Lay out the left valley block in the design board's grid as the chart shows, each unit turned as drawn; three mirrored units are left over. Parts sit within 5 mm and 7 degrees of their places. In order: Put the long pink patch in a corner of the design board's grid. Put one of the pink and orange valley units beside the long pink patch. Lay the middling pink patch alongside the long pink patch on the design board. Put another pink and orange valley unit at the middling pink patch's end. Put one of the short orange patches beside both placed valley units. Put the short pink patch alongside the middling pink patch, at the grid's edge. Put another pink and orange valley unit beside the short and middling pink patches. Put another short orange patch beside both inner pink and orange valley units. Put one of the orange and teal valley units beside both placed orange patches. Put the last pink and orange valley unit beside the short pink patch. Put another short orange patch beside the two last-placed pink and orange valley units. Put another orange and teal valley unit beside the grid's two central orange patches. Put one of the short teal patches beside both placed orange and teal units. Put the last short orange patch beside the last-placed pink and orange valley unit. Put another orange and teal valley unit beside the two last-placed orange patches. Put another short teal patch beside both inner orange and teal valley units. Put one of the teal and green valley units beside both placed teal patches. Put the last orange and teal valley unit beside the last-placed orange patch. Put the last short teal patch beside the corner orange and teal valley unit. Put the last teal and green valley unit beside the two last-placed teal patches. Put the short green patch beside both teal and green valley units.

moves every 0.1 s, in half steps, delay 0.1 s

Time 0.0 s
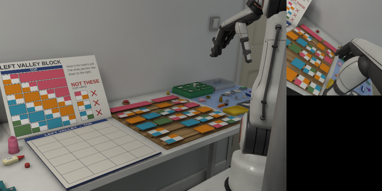C516 R587540537499600500438500578136t521485675i530648677m506649678r482650673l460647646e579488418

hold
Ri499500500m500498500
Ri497500500m500473498r500485502l500497502
Ri494500500m501437479r501441491l502469509
Ri493500499m502425446r502417458l509424494
Rm503448440r503433425l510416453
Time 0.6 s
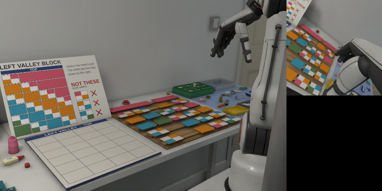C516 R587540537499600500438500578116t521484675i525648677m506597664r483604669l462623654e579488418

Rm502480460r502472437l506450436
Rm501496486l501488453
R500500500m500499492r501500493l500502481
Rm500500493r500500497l501501494
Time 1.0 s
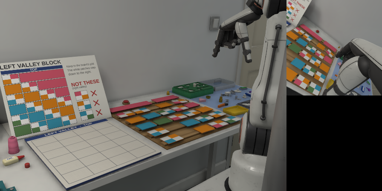C516 R587540537499600500438500578097t521484675i522643678m509562612r485557596l469554590e579488418

Rm500500495l501500497 B496503500
Rl501501498 B486510500
B476518500
B474520500
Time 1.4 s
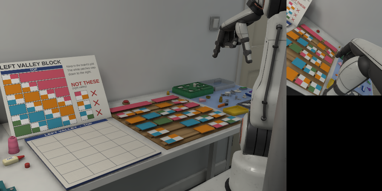C516 R587541533499600499438500578097t521484675i522643678m509562606r486557594l470555585e580488412

B481514500
hold
hold
hold
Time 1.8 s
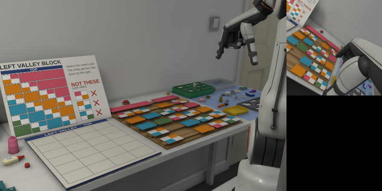C516 R588540524499600500438499578097t521484675i522643678m509562605r486557593l470556585e580488405

hold
hold
hold
hold
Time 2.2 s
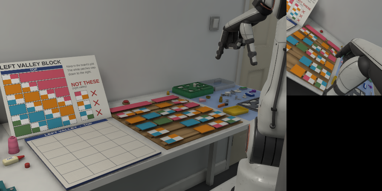C516 R588540525499600500438500578097t521484675i522643678m509562605r486557593l470556585e580488406

R496500500t500505501i500497500
R490500505t500510501i500491500
R476498512t500514501i500492499
R462498520t500513500i500494498
R450500526t500512500i500493499
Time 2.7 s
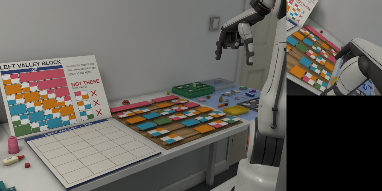C516 R584540527499600499438500578078t522497677i522632678m509562605r486557593l470556585e581488407

R444500530t500512500i500488500
R438500532502502501500t500513500i500486500
R438500532502502501500t500512500i500487498
R441500531t500509499i500487490
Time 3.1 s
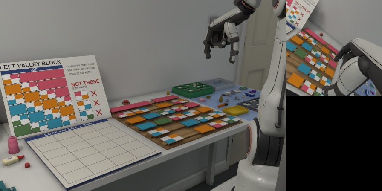C516 R572540533500600499439501579055t522514677i522618678m509562605r486557593l470556585e583487410

R440498533t500509493
R439498530t500510485i500496491
R439500530502502501500t501507493i500499501
R439500530t501510503i501488497m500500497r500501497l500500497
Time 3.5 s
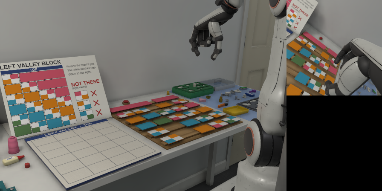C516 R559540540500600499439501579035t522528666i522606666m509562605r486557593l470556585e583487416

R440500533t502507497i502489490m501500500r500500501l500499500
R441500531t502503488i501500491m500500501r500500501l500500501
R441498531t499494493i499509500
R441498531
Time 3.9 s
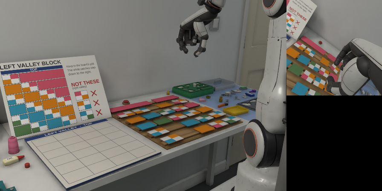C516 R545540547500600498439502579025t524535660i523600659m509562605r486557594l469555585e582488424

R441500531502502501500t498496501
R441500531t499499500
R439500530
R442502529
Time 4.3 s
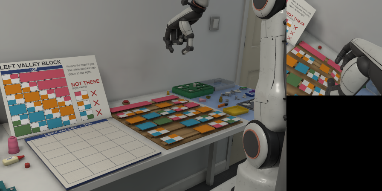C516 R532541553501600498440502580033t522529661i522605663m509562605r486557594l469556585e579489433

R439506530
R441522531
R441538531502502501500
R441554531
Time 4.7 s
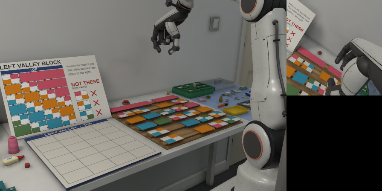C516 R519544560501600498440502580033t522529661i522605663m509562605r486557594l469556585e574492442

R442564529
R444576530
R444584530502500501500
R442588529
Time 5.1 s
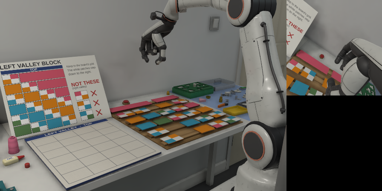C516 R506559567501600498441502580034t522529661i522605663m509562605r486557594l469556585e568496451

R442588529
R442584529501502503500
R444580530
R449570528
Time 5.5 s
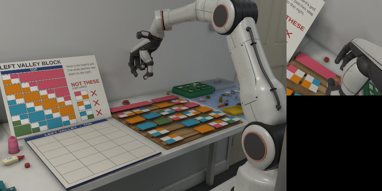C516 R493577574501600497441503581034t522529661i522605663m509562605r486557594l469556585e560504461

R457558522
R473538513
R487524506
R497510501
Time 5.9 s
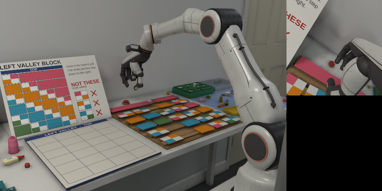C516 R485589578501600497441503581034t522529661i522605663m509562605r486557594l469556585e556509466

hold
hold
hold
hold
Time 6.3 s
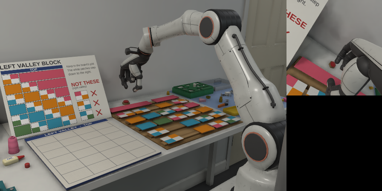C516 R484590578501600498441502581034t522529661i522605663m509562605r486557594l469556585e556509466

hold
R504496500
hold
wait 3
R501508498e498510499
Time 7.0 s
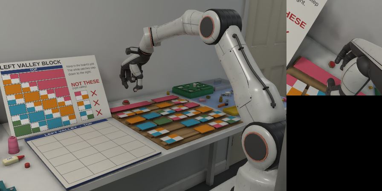C516 R485590578501600498441502581034t522529661i522605663m509562605r486557594l469556585e556509466

R501524498e498528499
R501542498e498540499
R501548498e497544501
R501546498e497542501
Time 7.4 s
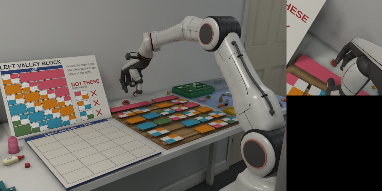C516 R485598578501600498441502581034t522529661i522605663m509562605r486557594l469556585e556516466

R503540499e498542499
R503526499e501540498
hold
hold
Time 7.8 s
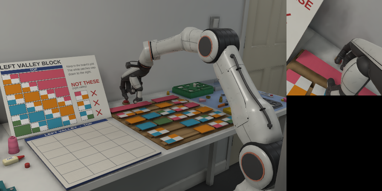C516 R485604578501600498441502581034t522529661i522605663m509562605r486557594l469556585e556523466

hold
R501502498
hold
R500504500
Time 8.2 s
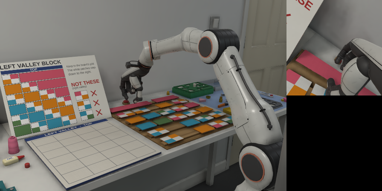C516 R485604578501600498441502581034t522529661i522605663m509562605r486557594l469556585e556523466

R499516502503502499500
R499528504
R499526502500502500500
R502520501
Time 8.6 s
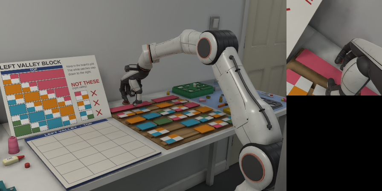C516 R484609579501600499442502582034t522529661i522605663m509562605r486557594l469556585e556524467

R503516499
R501516498t501504494i501496494
R501512498t501505494i501495494
R501508498t501504495i501496495
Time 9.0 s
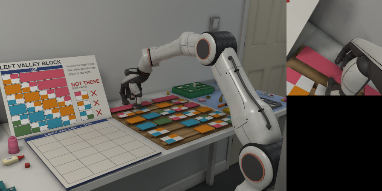C516 R485613579501600498442502582028t523532656i523601657m509562605r486557594l469556585e555525468

R503504499i501496499
R501504498t499497504i500499500
Rt499500504i500498500m500500498r500500499l501500498
R501502498t499502502i500497499m500499495r500500496l501500496
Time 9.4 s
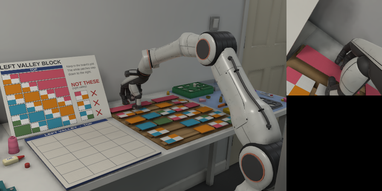C516 R484613579501600499442502582028t522531658i523599656m509562605r486557593l470556585e555525468

Rt501504500r500500496
Rt501504497i500496499m500500495r500500496l501501496
R503498499m500500495r500500496l501501496
R501492498m500500496r500501496
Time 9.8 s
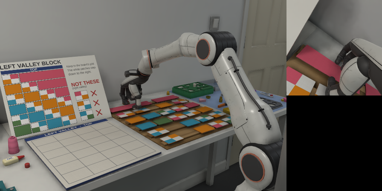C516 R485613579501600499442502582027t523532656i524599656m509562598r486557588l470557579e555525468

R503482497m500500496r500501496l500501497
R508472497m500501496r500501496l500501497
R519464490
R540466474m500501498r500502498l500501498
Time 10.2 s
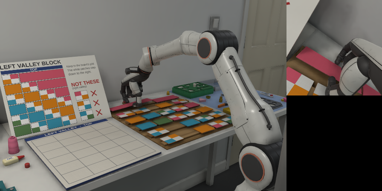C516 R486608578501600499443502582026t523533656i524598656m509562593r486558583l469558575e557523466

R549470455
R538480429500498500500
R515490409
R484496402500498500500
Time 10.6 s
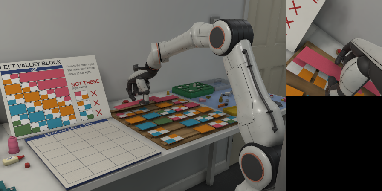C516 R494604564500600500442500581027t523533656i524598656m509563592r486559582l469559574e564513453

R461498406
R444500412498498499500
R436500416
R433500419500498500500
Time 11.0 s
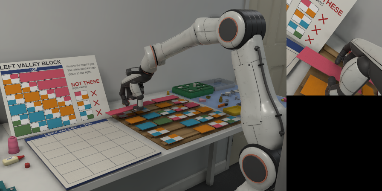C516 R483604545500600500441500581027t523533656i524598656m509563592r486559582l469559574e564508442

R430498424500496500500
R426498425
R425498428500498500500
R424500430
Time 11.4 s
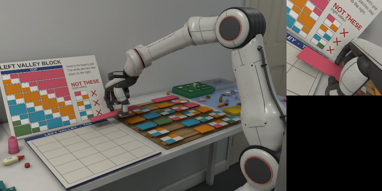C516 R468604530501600501440499580027t523533656i524598656m509563592r486559582l469559574e561507437

R423502432499498502500
R423502432
R424502435499496502500
R432502444
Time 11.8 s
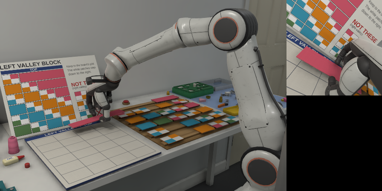C516 R451605515500600501439499579027t523533656i524598656m509563592r486559582l469559574e555509435

R446502456
R466502472
R486498486
hold
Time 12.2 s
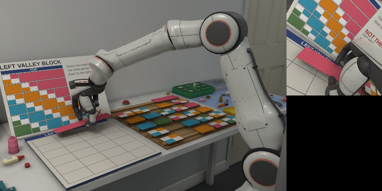C516 R442606508500600501439499579027t523533656i524598656m509563592r486559582l469559574e551510434

hold
R504498501501500503500
hold
hold
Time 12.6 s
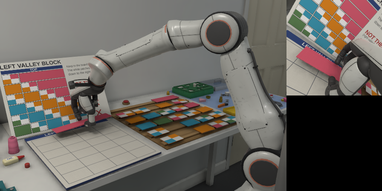C516 R442606508499600502439498579027t523533656i524598656m509563592r486559582l469559574e551510434

R506508500499500504500
R509518499498498506500
R509524499497498507500
R509520499497500507500
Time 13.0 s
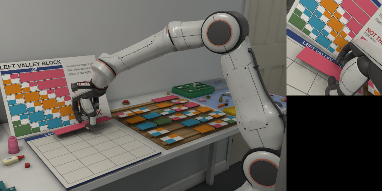C516 R443609508496600500438497578027t523533656i524598656m509563592r486559582l469559574e552510434

R507516498498500506500
R504512500
R502506501
R502502501i500498500
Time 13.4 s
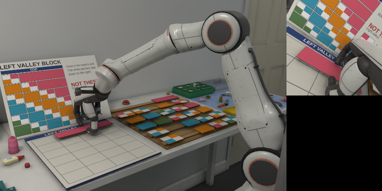C516 R443613508494600499438497578027t523533656i524598656m509563592r486559582l469559574e552510435

R503500499t500501500i500499500
Rt500499501i500501500
Rt498499503
Rt498499502i500501499
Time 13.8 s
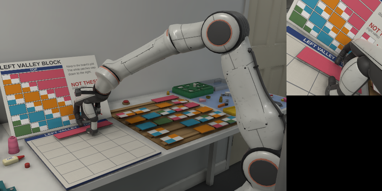C516 R443613508494600499438496578027t523533656i523600657m509563592r486559582l469559574e552510435

Rt498499501
Rt498498501
hold
R504496500t498497502
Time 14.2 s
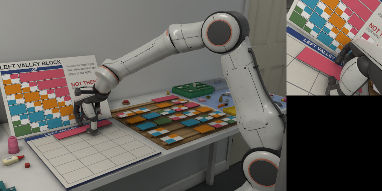C516 R443613508494600499438497578027t522533657i523601656m509563592r486559582l469559574e552510435

R504488500t500494506i499502502
R507476503502504501500t500494507i499502503
R513466505502512501500t499497504
R531464510500528500500t498501500i499502504m500499504r500499503l500499502
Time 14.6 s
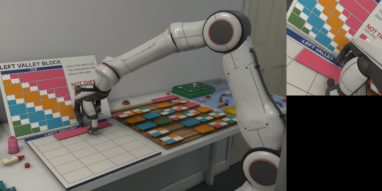C516 R445608509494600500441496581034t521527664i523603659m509563592r486559582l469559574e554509434

R549470517499546497500t500502497m500499508
R564480522499560497500m500500509r500496505l501497505
R570488525501568498500t502500499m500500508r500497505l501499504
R575494527501572496500t501499500r500498504
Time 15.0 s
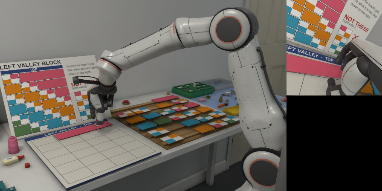C516 R457604513494600501480497598033t521529661i522604662m509562602r486556588l469556579e557507431

R575498529500572496500m500500503r500500503l500500502
R577500529500574496500r500500503l500500502
R577500529498572495500r500501502l500500502
R577500529498574495500r500501502l500500502
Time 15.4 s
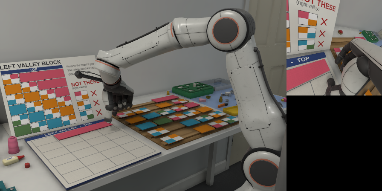C516 R473604520495600503533498594033t522529661i522604662m509562605r486556591l469556582e554509433

R577502529498574495500l500500502
R578502530498574495500r499501502
R578502530497572497500l501499501
R578500530497574497500l501499501
